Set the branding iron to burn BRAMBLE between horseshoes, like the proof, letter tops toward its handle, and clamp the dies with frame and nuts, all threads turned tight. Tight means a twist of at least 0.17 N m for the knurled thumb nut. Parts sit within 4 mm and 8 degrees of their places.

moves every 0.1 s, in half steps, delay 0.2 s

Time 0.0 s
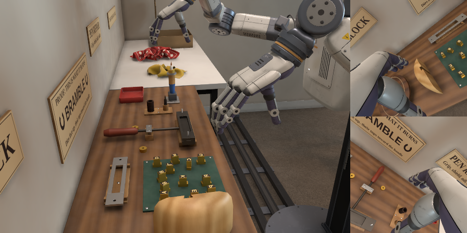C525 R492554522500600500400500491096t515488623i521606624m504606625r487607622l472604602e545549589 L531569389500600500600500509096t515512623i521394624m504394625r487393622l472396602e613570360

hold
B500505504
B500517515
B500533529
B501545540
B503552546
B504551546
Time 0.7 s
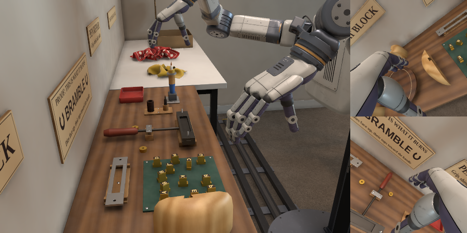C525 R492554505500600499401500485096t515488623i521606624m504606625r487607622l472604602e542549578 L538568374500600499599500515096t515512623i521394624m504394625r487393622l472396602e620570351

B505544540
B505532529
B503517515
hold
hold
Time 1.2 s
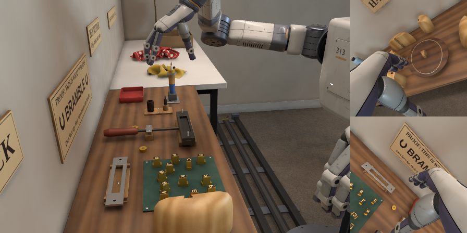C525 R494554457500600501404500471096t515488623i521606624m504606625r487607622l472604602e532549536 L559569334500600501596500529096t515512623i521394624m504394625r487393622l472396602e644570324

hold
hold
hold
hold
hold
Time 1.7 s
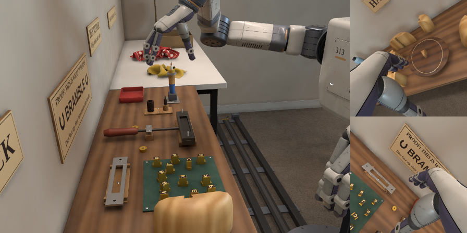C525 R494554458500600500404500471096t515488623i521606624m504606625r487607622l472604602e532549535 L558569336500600500596500529096t515512623i521394624m504394625r487393622l472396602e645570324

hold
hold
hold
hold
Ri499500500m500491500r500498500
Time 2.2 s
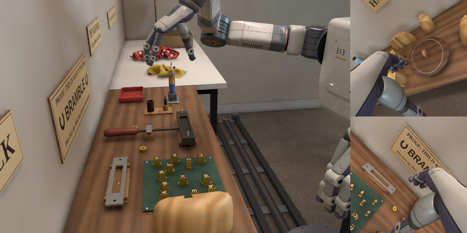C525 R494554458500600500404500471096t515488623i521606624m504606625r487607622l472604602e532549534 L558569336500600500596500529096t515512623i521394624m504394625r487393622l472396602e645570323

Ri497500500m500470494r500475500l501490505
Ri495500500m501447474r501445484l504460505
Ri495500500m502449453r502440459l507438484
Rm502469457r502461446l506447457
Rr502487461l503474456
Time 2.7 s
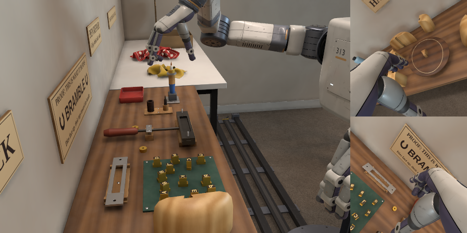C525 R494554458500600500404500471081t515488623i517605624m505563610r488565615l474578610e532549534 L558569336500600500596500529096t515512623i521394624m504394625r487393622l472396602e645570323

Rl500497472
Rm500500497r500500495l500501492
Rm500500499l501500498
Rr500500499l501500498
hold
hold
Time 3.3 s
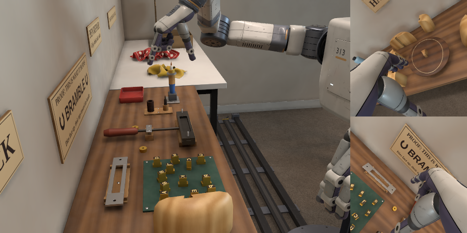C525 R494554458500600500404500471072t515488623i515605624m506544575r490540566l479538561e532549534 L558569335500600500596500529096t515512623i521394624m504394625r487393622l472396602e645570323

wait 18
R505514498500502500500t500505502i500490502e503494508
R513532497500504500500t500512502i500483502e505498518
R521560497500508500500t500511501i500484501e504514520
R530584495500512500500t500512500i500489500
R535602493500514500500t500509500i500489500
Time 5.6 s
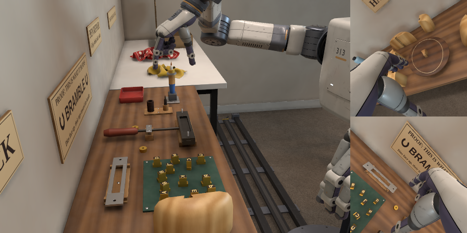C525 R495558457500600500404500473057t515496625i515593626m506544575r490540566l479539560e532549536 L558569335500600500596500529096t515512623i521394624m504394625r487393622l472396602e645570323

R538610492500514500500t500511500i500488500
R538612490500514500500t500511500i500489500
R538610490500514500500t500510500i500490500
R536606491501514498500t500510500i500495500
R533602492501512498500t500509500i500496500
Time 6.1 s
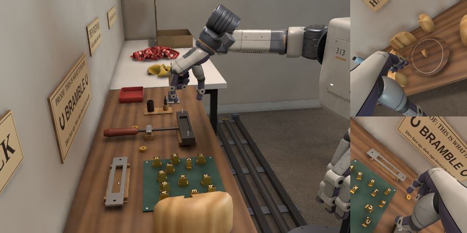C525 R504583456499600500401499485033t515512625i515575626m506544575r490540566l479539560e532559539 L558569336500600500596500529096t515512623i521394624m504394625r487393622l472396602e645570323

R530598493500510500500t500500499i500496499
R525590495500506500500t501510498i502485497m500500498r500500498l500501498
R520574496500504500500t500503499i500497499m500500499r499500500l500500499
R513554497t501514498i501490498m500500498r500500499l500500498
R508528497t499500501i498508502m500500501r500500501l500500501
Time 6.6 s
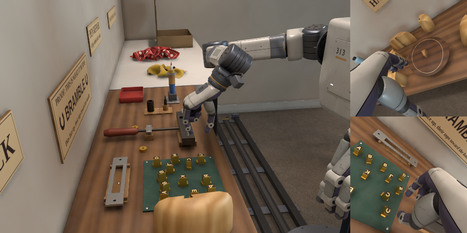C525 R511608454500600500400500493016t516522624i516563624m506543573r490540565l479539559e533571538 L558569335500600500596500529096t515512623i521394624m504394625r487393622l472396602e645570323

R503510499
Rr500500501
hold
hold
R500512500
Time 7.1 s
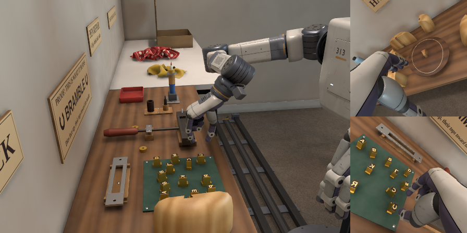C525 R513613453500600500400500494017t515524624i515570626m506544574r490540566l479539560e534575538 L558569336500600500596500529096t515512623i521394624m504394625r487393622l472396602e645570323

R500526500e504520500
R501542503
R501546503
R502550501
R500546500500502500500
R500538500
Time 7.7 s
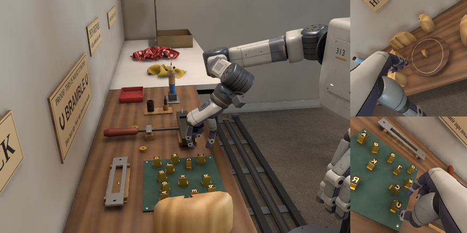C525 R513620454500600500400500494017t515524624i515570626m506544574r490540566l479539560e535579539 L558569335500600500596500529096t515512623i521394624m504394625r487393622l472396602e644571323

R500524500
R502512501
hold
R500500500
Rt500506500i500493500
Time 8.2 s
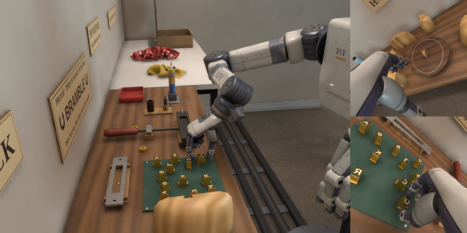C525 R513628454500600500400500495017t515524624i515570626m506544574r490540566l479539560e536582539 L558569336500600500596500529096t515512623i521394624m504394625r487393622l472396602e644571323

hold
Ri501493500
Rt500505500i501492500
Ri501493500
Rt500502499i500495498
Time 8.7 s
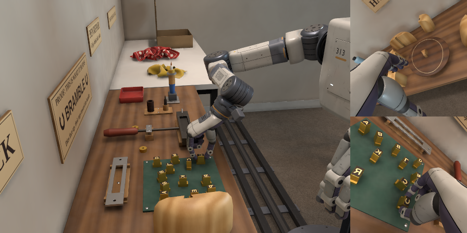C525 R513628454500600500400500495009t515529625i515563626m506543574r490540566l479539560e536582539 L558569336500600500596500529096t515512623i521394624m504394625r487393622l472396602e644571323

Rt501508497i501491496m500500498r500500499l500500499
Rt501514496i502487495m500500497r500500497l501500497
R500496500t501516495i502487495
R500482500i502487496m500500497r500500497
R500462500m500500497r500500497l501500498
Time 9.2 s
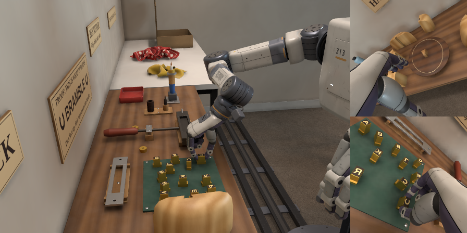C525 R513628454500600500400500495007t515530624i516560625m506544572r490540564l479539558e536582539 L558569336500600500596500529096t515512623i521394624m504394625r487393622l472396602e644571323

R498438504t502514496i502486495m500500497l501500498
R496424516m500500497r500500497l500500498
R490432547501498498500m500500497r500500497l500500498
R486454578500498496500
R480476599501498494500m500500497r500501497l500501498
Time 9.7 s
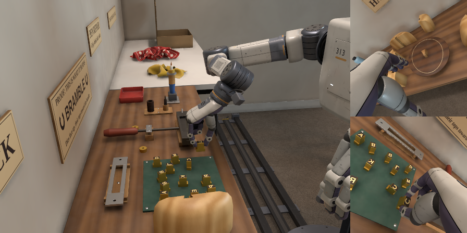C525 R512615456500600500400500494006t515531624i515560625m507544568r490540560l479539555e535577540 L558569335500600500596500529096t515512623i521394624m504394625r487393622l472396602e645571323

R478490607501498494500
R478496607501498494500
R479500606501500494500m500501498r499501499l500501499
R479498606501500494500
R478500607501498494500
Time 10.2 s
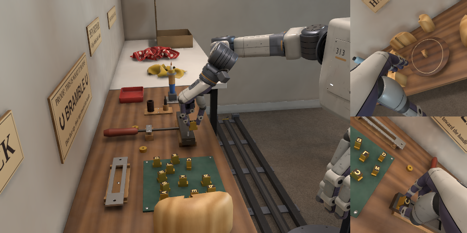C525 R508611480505600501400505493006t515531624i515560625m507544565r490541557l479540552e544571562 L558569336500600500596500529096t515512623i521394624m504394625r487393622l472396602e645571323

R479500606501498494500r500502499l500501499
R478502603501498494500
R479508597501498494500
R482516585
R488526559499500497500
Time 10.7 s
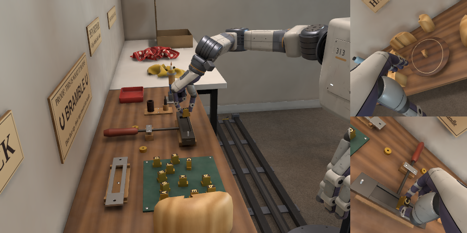C525 R502611506510599501401510492007t515531624i515560625m507545563r490543556l478542551e560567581 L558569336500600500596500529096t515512623i521394624m504394625r487393622l472396602e645571323

R495530533
R498520513
R498510504
hold
hold
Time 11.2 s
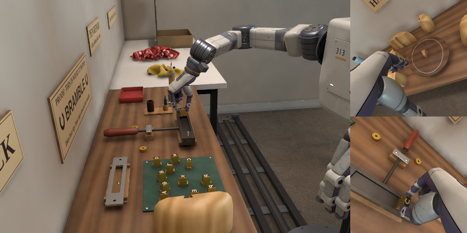C525 R500616517512599501401512491007t515531624i515560625m507545563r490543556l478542551e568565587 L558569336500600500596500529096t515512623i521394624m504394625r487393622l472396602e645571323

hold
R502500501
R503506499
R503510499
R500508500
R497506501
R496504503
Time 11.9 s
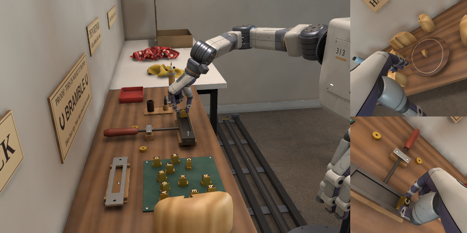C525 R501618517512599501401512491007t515531624i515560625m507545563r490543556l478542551e568565587 L558569336500600500596500529096t515512623i521394624m504394625r487393622l472396602e644571323

R498504504
R500504504500502504500
R503506504500502513500
R507508504498500517500
R508506502498500517500
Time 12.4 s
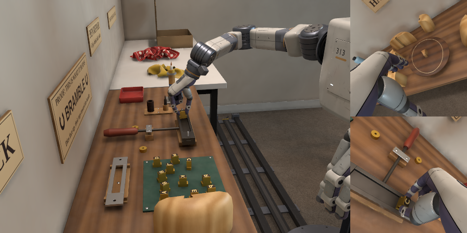C525 R500619518510599501401510492007t515531624i516560625m507545563r490543556l478542551e569566587 L558569335500600500596500529096t515512623i521394624m504394625r487393622l472396602e644571323

R506504501499500511500
R503502499
hold
hold
hold
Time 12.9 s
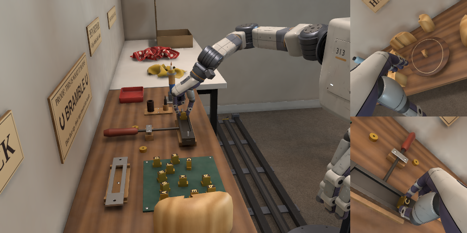C525 R501620518500600500400500492007t516531624i516560625m507545563r490543556l478542551e573565589 L558569335500600500596500529096t515512623i521394624m504394625r487393622l472396602e645571323

Rt500508498i501492498
Rt500501500i500499500
Rt500498500i500502500
Rt500496500i499504500
Rt500493500i500508500m500500502r500499502l500499501
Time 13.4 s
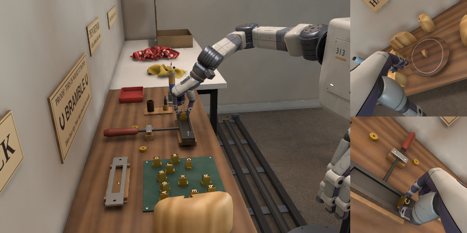C525 R501620518500600500400500492009t515530624i515561626m507545563r490543556l478542551e573565589 L558569335500600500596500529096t515512623i521394624m504394625r487393622l472396602e644571323

Ri500508500m500498504r500498504l500498504
Rt500497500i500505500m500499508r500499503l501497504
Rr500499506l501499505
Rm500500506
Rm500500502l500500503
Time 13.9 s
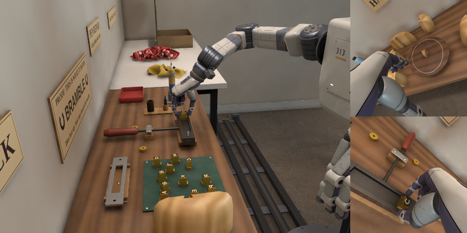C525 R501620518500600500400500492019t515523624i515570626m507543569r490541559l478539554e573565589 L558569336500600500596500529096t515512623i521394624m504394625r487393622l472396602e644571323

R500490500m499500502r500500502
R500472500m499500502r500500502l500500502
R496458485499498502500
R490460453500496500500m500500501r500500502l501500501
R484474420500494500500r500499501
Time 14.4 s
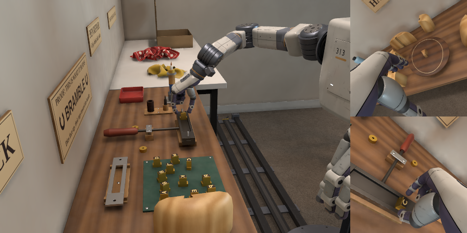C525 R501617518500600500400500492018t515523624i515570626m506543573r490541565l478539559e573565589 L558569336500600500596500529096t515512623i521394624m504394625r487393622l472396602e644571323

R479488398500490500500
R478498391500488500500
R477500388500488500500e421520425
R477500388500488500500
R477500388500488500500
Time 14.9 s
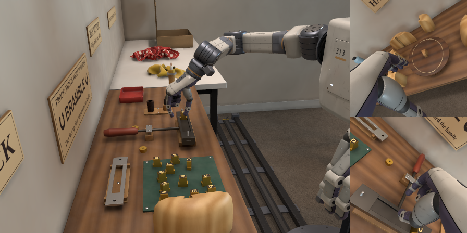C525 R497612497500600500401500484018t515523624i515570626m506543574r490540566l479539559e558569579 L558569335500600500596500529096t515512623i521394624m504394625r487393622l472396602e644571323

R479500389500488500500
R477500388499488502500
R477500388499486502500
R477500388500486500500
R478500391500488500500
